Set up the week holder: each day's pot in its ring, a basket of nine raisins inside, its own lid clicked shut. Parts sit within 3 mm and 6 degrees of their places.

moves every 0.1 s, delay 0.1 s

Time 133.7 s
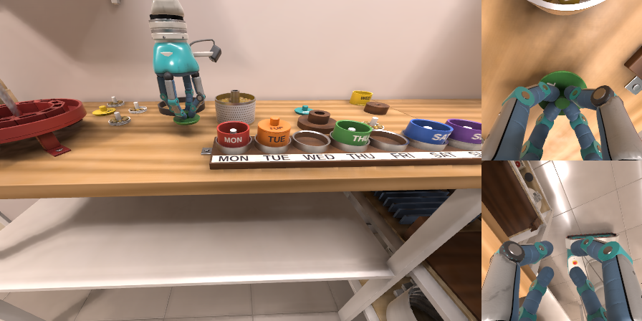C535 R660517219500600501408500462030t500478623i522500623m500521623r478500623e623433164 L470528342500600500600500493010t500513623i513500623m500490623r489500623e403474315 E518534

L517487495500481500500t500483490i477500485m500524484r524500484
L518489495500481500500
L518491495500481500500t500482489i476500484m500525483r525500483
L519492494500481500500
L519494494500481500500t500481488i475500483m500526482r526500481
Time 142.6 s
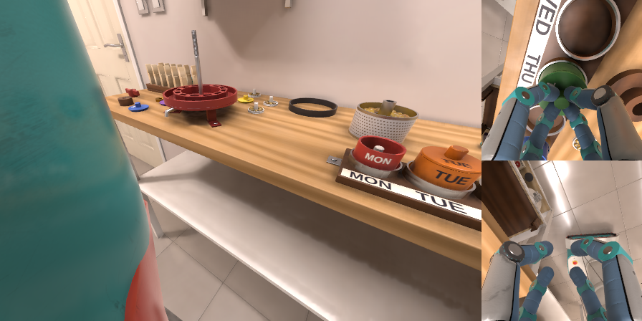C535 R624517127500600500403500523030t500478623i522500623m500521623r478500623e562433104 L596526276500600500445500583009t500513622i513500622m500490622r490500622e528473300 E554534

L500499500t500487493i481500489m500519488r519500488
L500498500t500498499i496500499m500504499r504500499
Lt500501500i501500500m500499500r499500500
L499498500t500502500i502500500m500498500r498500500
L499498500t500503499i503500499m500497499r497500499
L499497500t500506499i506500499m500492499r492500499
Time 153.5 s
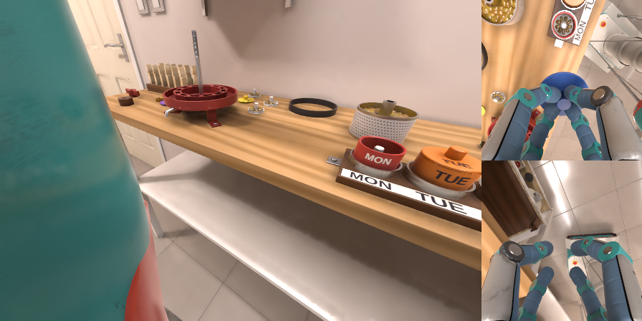C535 R624517127500600500403500523030t500478623i522500623m500521623r478500623e563433104 L536477312500600500548500412010t500513623i510500622m500490623r487500623e476441349 E554534

Lt499483490i482502489m495521488r527502482 B500500498
Lt499483490i482502489m495520488r527502481 B501500492
Lt499483490i482502489m495520487r527502481 B501500482
Lt499483490i482502489m495520487r528502481 B502500471
R498499498 L499499498t499483490i482502489m495520487r528502481 B503499463
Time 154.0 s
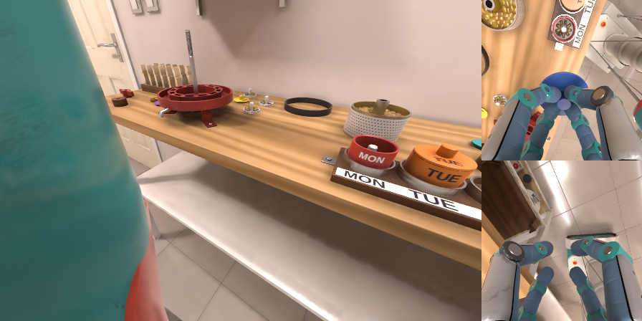C535 R624517127500600500403500523030t500478623i522500623m500521623r478500623e564433105 L536477312500600500548500412010t500513623i510500622m500490623r487500623e475441348 E554534

R499499498 Lt499483490i482502489m495520488r528502481 B504498456
Lt499483490i482502489m495520488r528502481 B504497447
Lt499483490i482502489m495520488r528502481 B505496440
L500498499t499483490i482502489m495520488r528502481 B505494436
Lt499483490i482502489m495520488r528502481 B506492434
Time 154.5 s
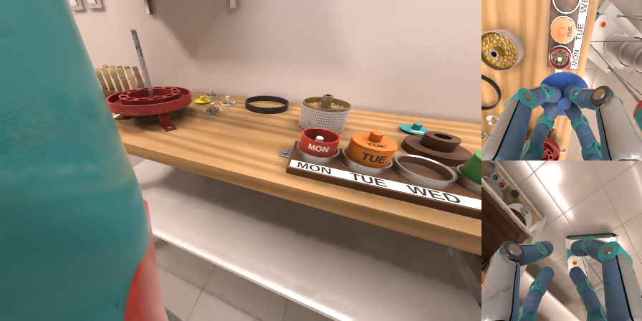C534 R624517126501600500403500523030t500478623i522500623m500521623r478500623e565433106 L536477312500600500548500412010t500513623i510500622m500490623r487500623e473441348 E554534

R500499500 Lt499483490i482502489m495520488r528502481 B506491430
R499499499 Lt499483489i483502489m495520487r528502480 B507489428
Lt499483489i483502489m495520487r528502480 B508487427
L501499499t499483490i483502489m495520488r528502480 B509485427
Lt499483490i483502489m495520488r528502480 B509483428
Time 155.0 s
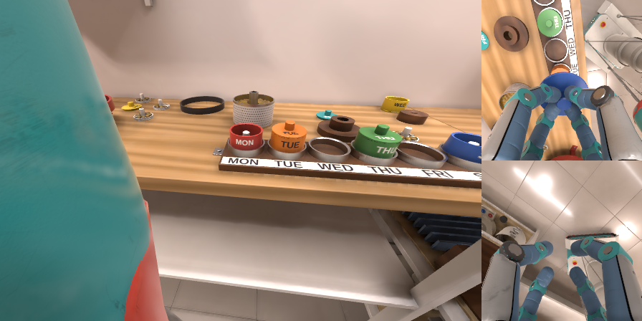C534 R624517126501600501403500523030t500478623i522500623m500521623r478500623e565432106 L536477312500600500548500412010t500513623i510500622m500490623r487500623e473441348 E554534

Lt499483490i483502489m495520488r528502480 B509481431
Lt499483490i483502489m495520488r528502480 B508479439
R501499500 Lt499483490i483502489m495520488r528502480 B507477443
Lt499483490i483502489m495520488r528502480 B506474447
Lt499483490i483502490m495520488r528502480 B506472452
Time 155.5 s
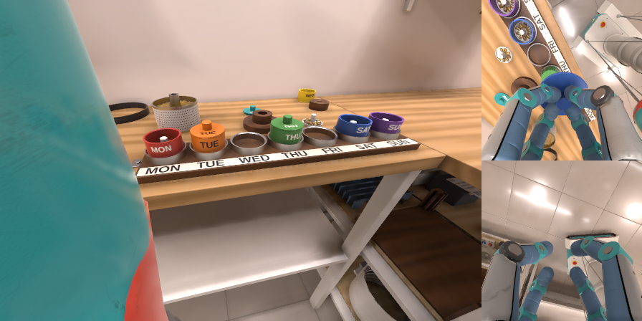C534 R624517126501600500403500523030t500478623i522500623m500521623r478500623e565432106 L536477312500600500548500412010t500513623i510500622m500490623r487500623e473441348 E554534

Lt499483490i483502490m494520488r528502480 B505470458
R501500501 Lt499483490i483502490m494520488r529502480 B504469464
L499499500t499483490i483502490m494520488r529502480 B502467472
Lt499483490i483502490m494520488r529502480 B501466481
Lt499483490i483502490m494520488r529502480 B500465484
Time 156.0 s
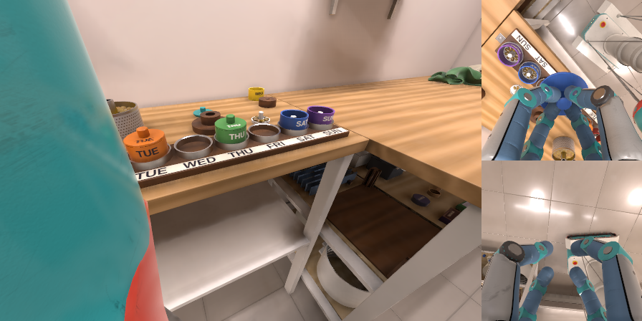C535 R624518126501600501403500523030t500478623i522500623m500521623r478500623e563432104 L536477312500600500548500412010t500513623i511500623m500490623r487500623e475441348 E554534

R500498499 Lt499483490i483502490m494520488r529502480 B499463490
Lt499483490i483502490m494520488r529502480 B498462499
L498498500t499483490i483502489m494520488r529502479
Lt499483490i483502489m494520488r529502479
Lt499483490i483502490m494520488r529502479
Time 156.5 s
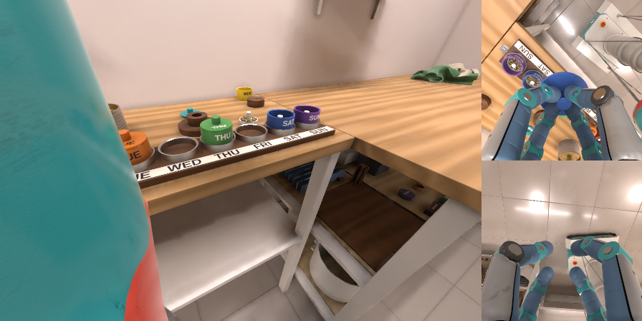C535 R624517126500600500403500523030t500478623i522500623m500521623r478500623e562433104 L536477312500600500548500412010t500513623i511500623m500490623r487500623e477441349 E554534

L499499499t499483490i483502490m494520488r529502479
Lt499483490i483502490m494520488r529502479
Lt499483490i483502490m494520488r529502479
Lt499483490i483502490m494520488r529502479
Lt498483490i483502490m494520488r529502479
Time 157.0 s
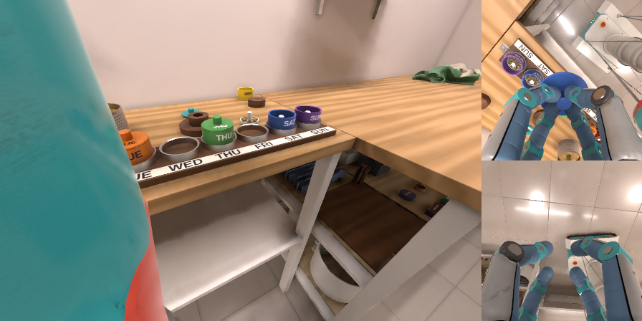C535 R624517126500600500403500523030t500478623i522500623m500521623r478500623e563433104 L536477312500600500548500412010t500513623i511500623m500490623r487500623e476441349 E554534

Lt498483490i483502490m494519488r529502479
Lt498483490i483502490m494519488r529502479
L499500500500498500500t498483490i483502490m494519488r529502479 B500500500
L498504502500491500500t498483490i484502490m494519488r529502479
L499509506500485500500t498483490i484502490m494519488r529502479
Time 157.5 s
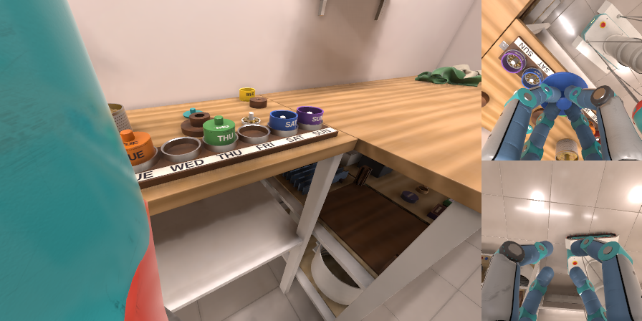C534 R625518127501600501403501523030t500478623i522500623m500521623r478500623e561433103 L536477312500600500551500414010t500513623i511500623m500490623r487500623e478441349 E554534

R496498494500501500500 L499509503500483500500t498482489i482502489m494521487r530502477
R494498492 L498506500500483500500t498482489i482503489m494521487r530502477
R499499498 L498509506500482500500t498482489i482503489m494521487r530502477
R503500504 L499509510500481500500t498482489i482503489m494521487r529502479
L498507508500481500500t498482489i482503489m494521487r529502479
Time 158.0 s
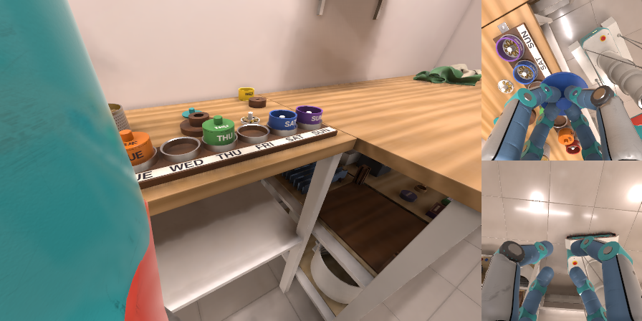C535 R624517125500600500403500524030t500478623i522500623m500521623r478500623e562432104 L535483315500600500575500434010t500513623i511500623m500490623r488500623e474442350 E554534

R500498500 L497505507500481500500t498482489i482503489m494521487r530502478
R500498500500499500500 L497504508500481500500t498482489i482503489m493521487r530502478
L498504509500481500500t498482489i482503489m493521487r530502478
L499504509500481500500t498482489i482503489m493521487r529502479
L499504508501481500500t498482489i482503489m493521487r529502479
